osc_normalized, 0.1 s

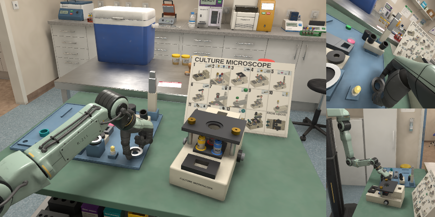R 498 -291 29, 1 0 -100, 85 -53 0, 31, tips 19 22 149, 20 90 150, 8 53 86, -13 48 77. Camera -233 -367 561, 89 -2 -45, -1 -100 3

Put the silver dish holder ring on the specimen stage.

[0.000, 0.000, 0.011, 0.000, 0.000, 0.000, 0.73, 0.002, 0.008, -0.001, 0.004, -0.008, -0.001, 0.000, 0.000, -0.011, 0.000, 0.000, 0.000]
